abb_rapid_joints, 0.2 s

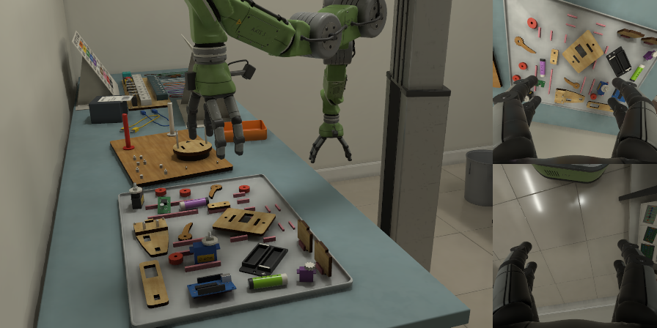R joints 92 -17 33 37 163 63 63, 70 -458 601, 0 0 -100, 99 13 0, 126, tips 18 -74 147, 18 74 147, -18 74 147, -18 -74 147. L joints 48 -2 70 45 120 148 13, 389 541 1012, 0 0 -100, -53 85 0, 114, tips 18 65 147, 18 -65 147, -18 -65 147, -18 65 147. Torso joints 787. Base. Camera 259 1453 1314, 7 -93 -36, -100 -6 -3
T_ROB_R: MoveAbsJ [92.3,-16.6,33.3,37.3,162.9,63.4,63.0], vmax, fine, tool0;
T_ROB_R: g_MoveTo 126.1;
T_ROB_R: Set_thumb [18.4,-73.9,146.7];
T_ROB_R: Set_index [18.4,73.7,146.7];
T_ROB_R: Set_middle [-18.4,73.7,146.7];
T_ROB_R: Set_ring [-18.4,-73.7,146.7];
T_ROB_L: MoveAbsJ [48.2,-1.5,70.0,44.8,119.6,148.4,13.1], vmax, fine, tool0;
T_ROB_L: g_MoveTo 113.7;
T_ROB_L: Set_thumb [18.4,64.9,146.9];
T_ROB_L: Set_index [18.4,-64.8,147.0];
T_ROB_L: Set_middle [-18.4,-64.8,147.0];
T_ROB_L: Set_ring [-18.4,64.8,147.0];
Set_torso [786.6];
Set_base [0.0,0.0,0.0];

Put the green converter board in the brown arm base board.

T_ROB_R: Set_thumb [18.4,-73.8,146.7];
T_ROB_R: Set_index [18.4,73.6,146.7];
T_ROB_R: Set_middle [-18.4,73.6,146.7];
T_ROB_R: Set_ring [-18.4,-73.6,146.7];
T_ROB_L: MoveAbsJ [46.7,-0.6,66.3,47.9,120.2,148.1,21.4], vmax, fine, tool0;
T_ROB_L: g_MoveTo 98.4;
T_ROB_L: Set_thumb [18.4,57.7,146.9];
T_ROB_L: Set_index [18.4,-54.0,147.0];
T_ROB_L: Set_middle [-18.4,-54.1,147.0];
T_ROB_L: Set_ring [-18.4,54.1,147.0];
Set_base [0.1,0.0,0.0];
